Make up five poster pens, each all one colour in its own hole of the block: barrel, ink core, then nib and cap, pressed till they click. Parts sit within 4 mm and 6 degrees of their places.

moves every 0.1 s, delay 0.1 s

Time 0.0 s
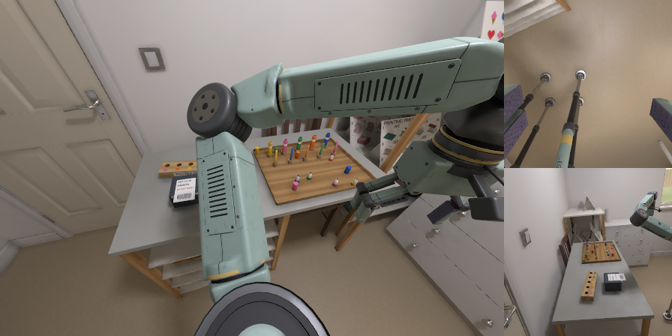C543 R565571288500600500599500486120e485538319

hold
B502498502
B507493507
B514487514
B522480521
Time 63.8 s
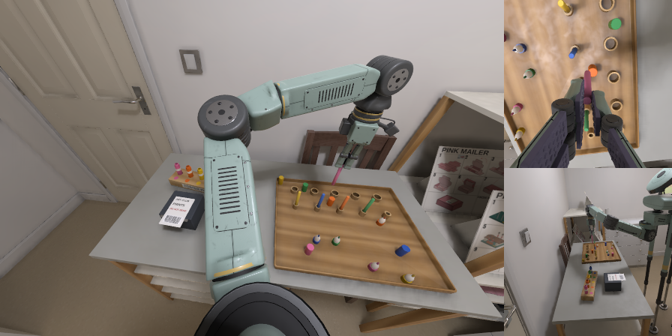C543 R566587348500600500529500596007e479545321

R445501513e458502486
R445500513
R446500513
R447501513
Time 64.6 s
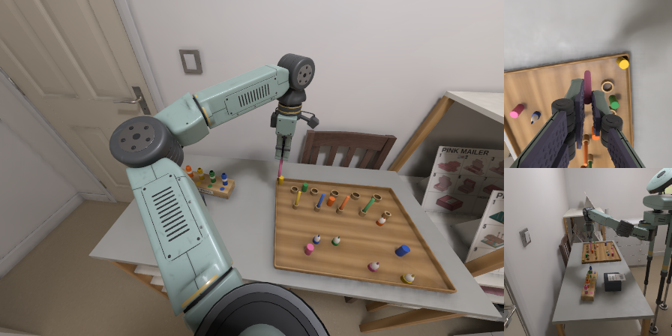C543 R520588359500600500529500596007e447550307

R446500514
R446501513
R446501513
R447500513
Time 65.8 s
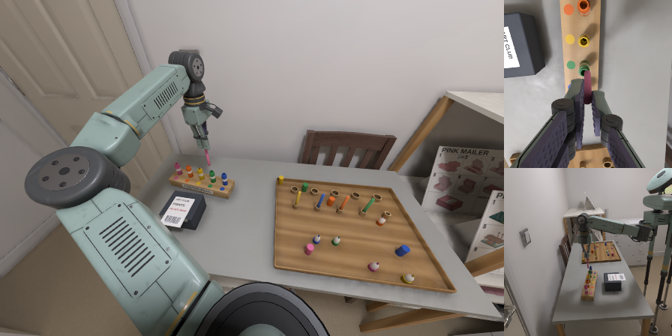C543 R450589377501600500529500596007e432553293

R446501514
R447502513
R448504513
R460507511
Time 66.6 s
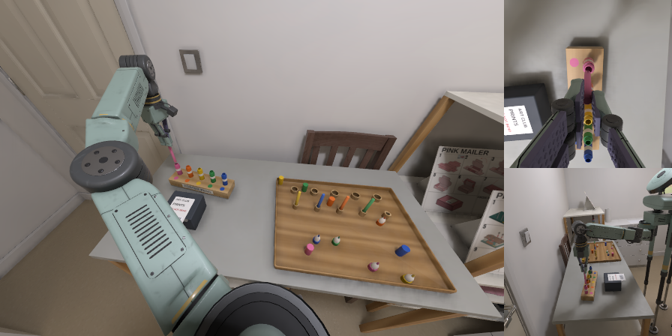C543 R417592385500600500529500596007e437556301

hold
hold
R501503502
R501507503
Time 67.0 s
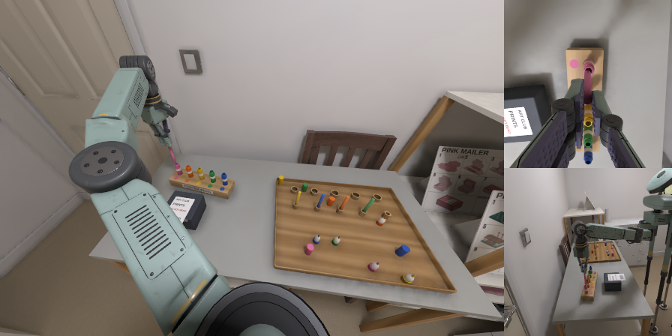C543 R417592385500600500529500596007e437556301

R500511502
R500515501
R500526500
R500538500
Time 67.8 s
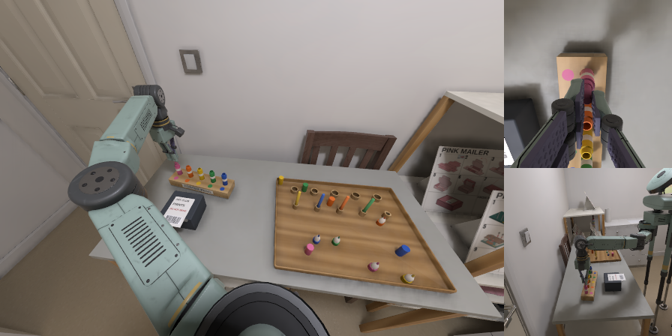C543 R417615386500600500529500596007e431568297

R500504499
hold
hold
hold
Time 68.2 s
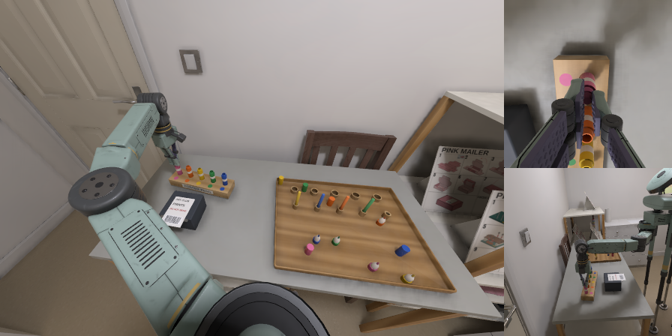C543 R417617386500600500529500596007e431568297

R500499501500500500520
hold
R500500500
hold
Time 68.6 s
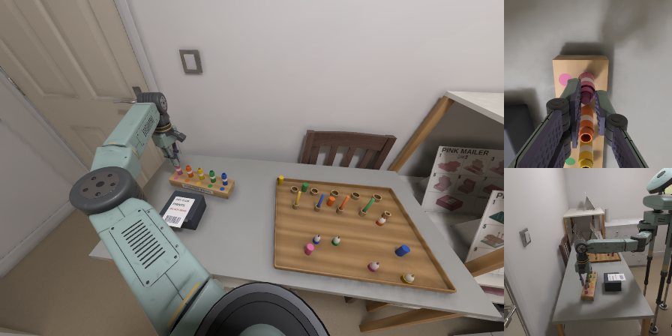C543 R417617386500600500529500596023e431568297

hold
hold
hold
hold
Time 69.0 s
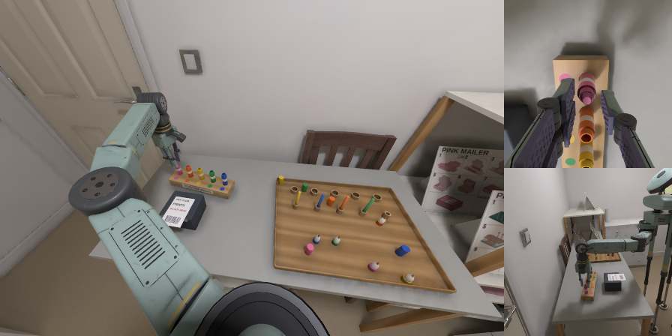C543 R417617386500600500529500596027e431568297

hold
R503486499
R508474498
R524471494
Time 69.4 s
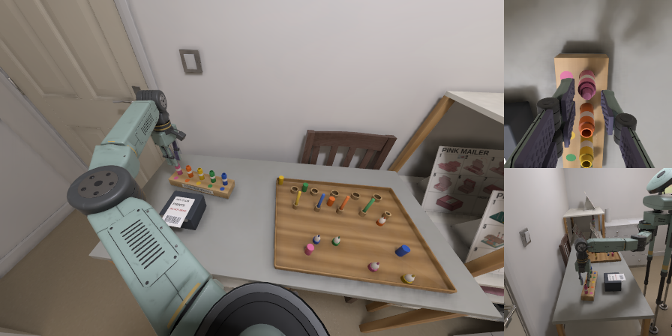C543 R419612385500600500529500596027e431565297

R541477489
R550486486
R554493485
R556498485
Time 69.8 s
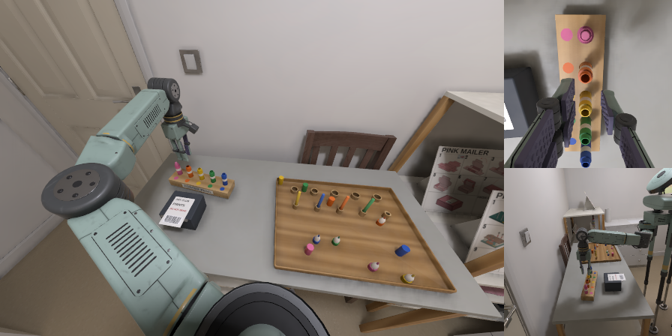C543 R438605380499600500529500596027e428561292

R555501485
R555501485
R554502485
R556502485
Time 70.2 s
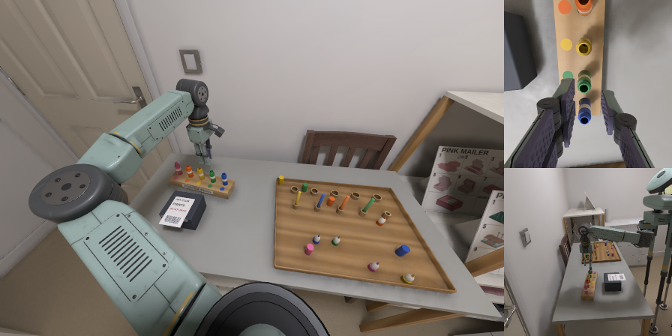C543 R461605373499600500529500596027e428560291

R557502485
R556501485
R555501485
R555501485
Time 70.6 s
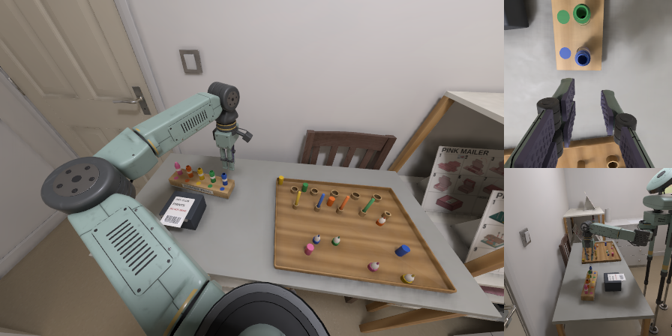C543 R485606367499600500529500596027e432559295

R555502485
R554502486
R555501486
R554501485
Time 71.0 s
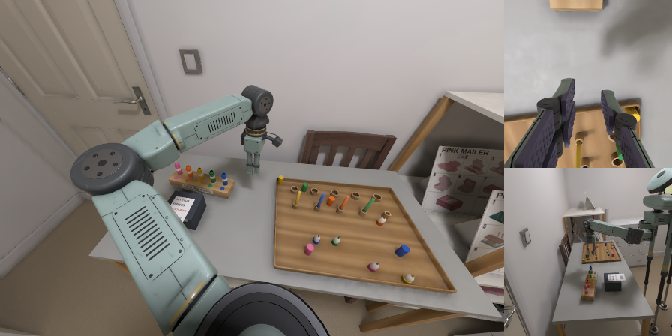C543 R508606360499600500529500596027e440556303

R554501485
R554502485
R555502486
R554501486
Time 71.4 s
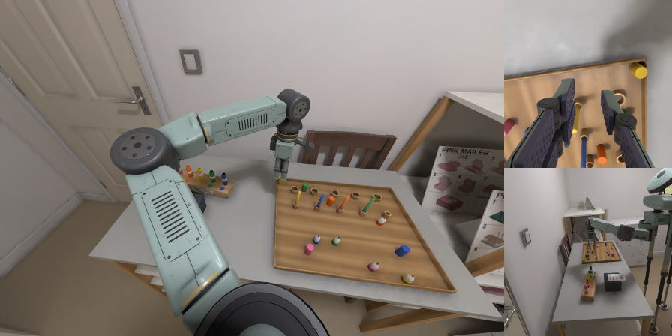C543 R532607354499600500529500596027e452554312

R555501485
R554501485
R555501485
R554501486
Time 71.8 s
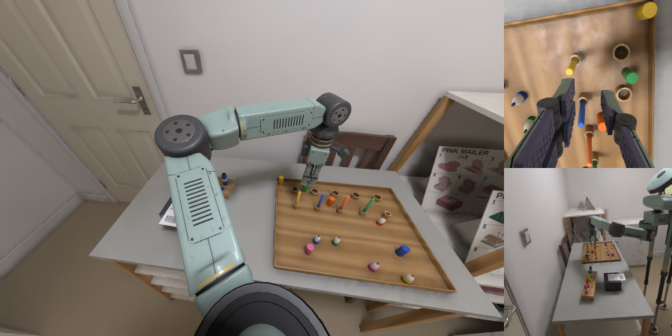C543 R555608347499600500529500596027e469552321

R554503485
R555505485
R551507486
R540510490
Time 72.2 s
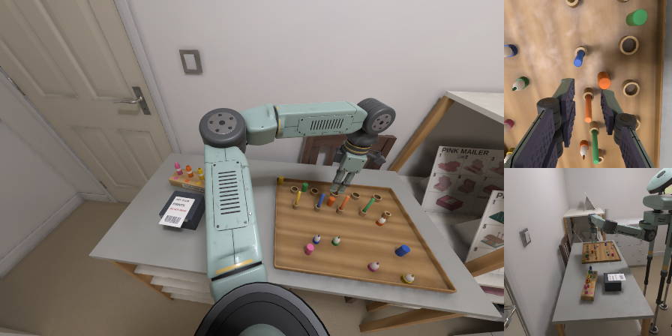C543 R578610341499600500529501596027e489552326

R526511493
R513508497
hold
hold
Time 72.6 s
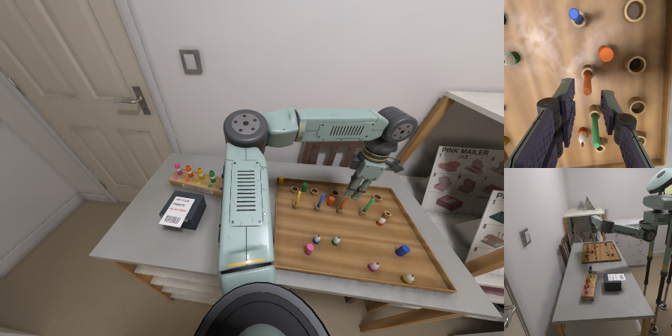C543 R585613339499600500529500596027e496553327

R499500500
hold
hold
R500506499
R501512498500500500488
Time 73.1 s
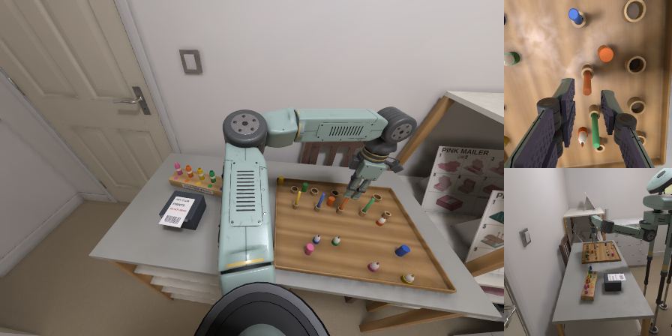C543 R585613339500600500529500596027e495554327

R501515499
R500514500
hold
R500502500
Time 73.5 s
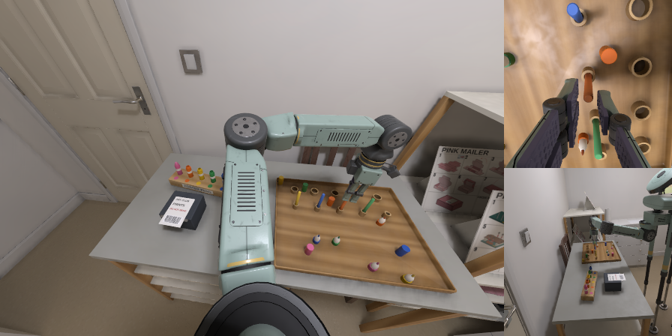C543 R585619338500600500529500596015e496556328

R500500500
R500500500500500500492
hold
R500500500
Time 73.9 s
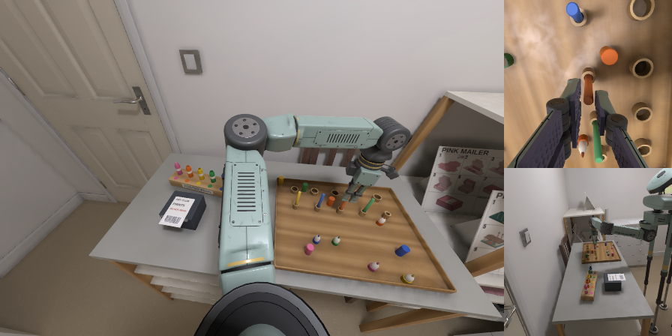C543 R585619338500600500529500596009e496556328

hold
hold
hold
R500486500
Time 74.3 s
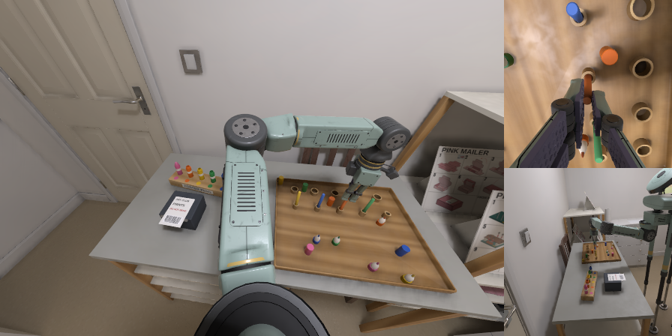C543 R585619338500600500529500596008e496556328

R499471500
R494456502
R487452504
R475453507
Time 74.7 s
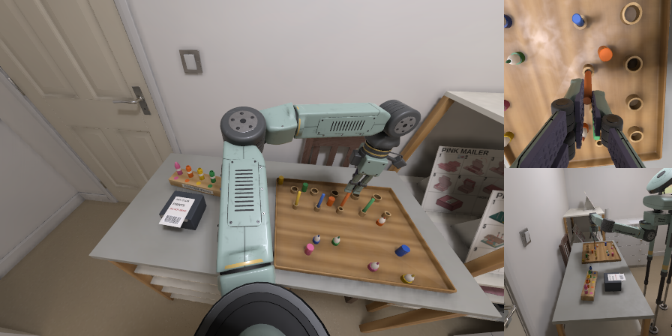C543 R582603339500600500529500596008e493549326

R464463509
R453474512
R448483514
R447491514
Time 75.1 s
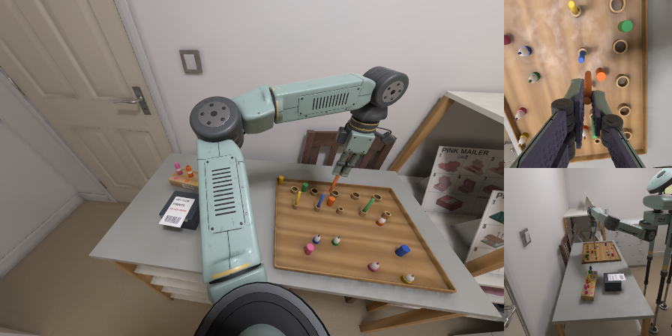C543 R564590344500600500529500596008e478544321

R447496514
R446498515
R446498515
R447498514
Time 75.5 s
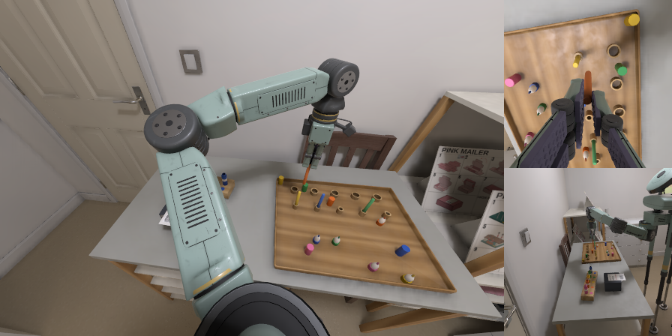C543 R541589351500600500529500596008e460547314

R447498514
R446498515
R446498515
R446498515
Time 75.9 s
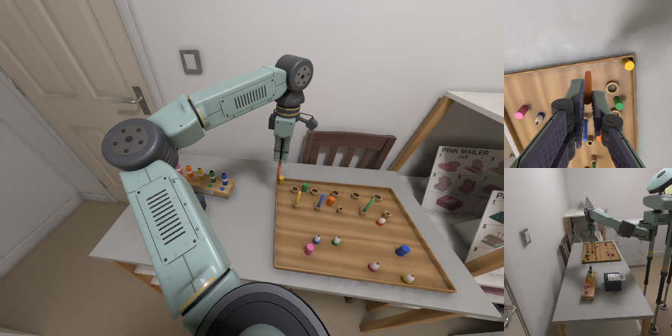C543 R518588357500600500529500596008e446550307

R446498515
R445498515
R445498515
R446498514e485497481
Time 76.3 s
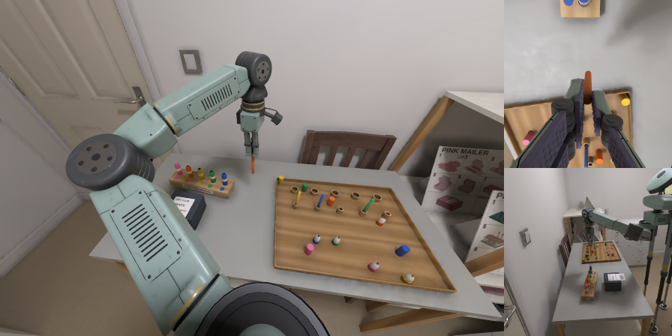C543 R495587363500600500529500596008e437553299

R446498514e488490480
R446497514e490494484
R445497515e492500489
R447498515
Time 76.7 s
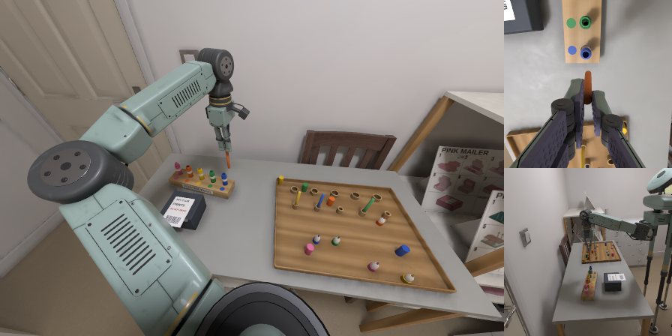C543 R471586370500600500529500596008e433551293

R447498515
R445498515
R446500514
R446503515
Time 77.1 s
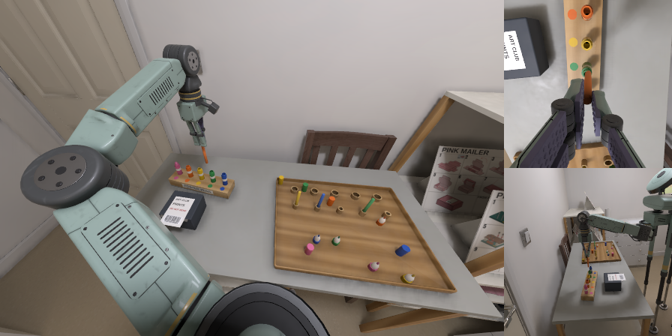C543 R448585376501600499529500596008e432552292

R449506514
R461511511
R475514508
R489510504
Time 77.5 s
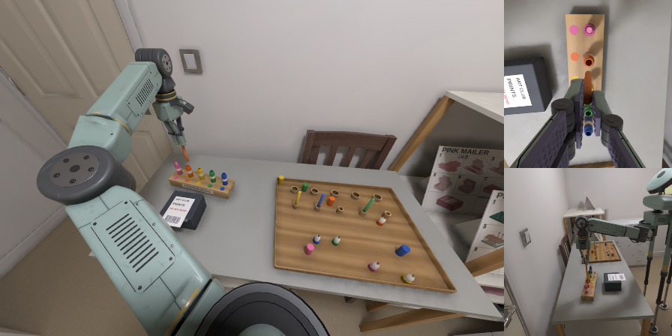C543 R431589381500600499529500596008e433554295

hold
hold
hold
R502507501
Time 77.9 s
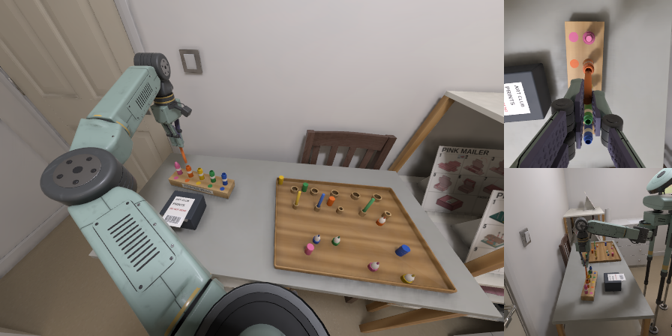C543 R430590381500600500529500596008e433555295

R503514501499500501500
R502517501
R500517501
R499527500
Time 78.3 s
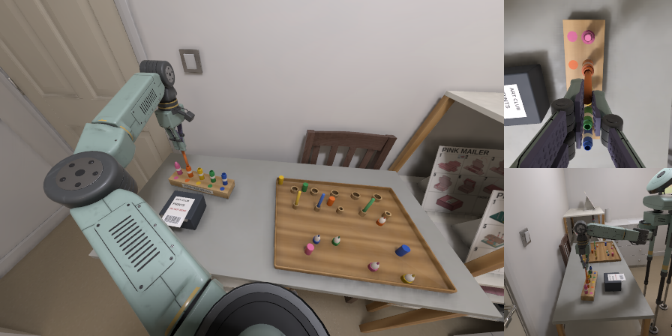C543 R431596381499600499529501596008e431558295

R500538500
R500544500
R500542500
R500529500
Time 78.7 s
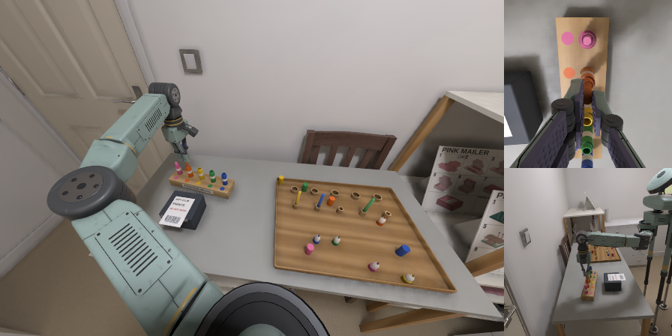C543 R431613381499600499529502596008e428566293

R500514500
R500504500
hold
hold
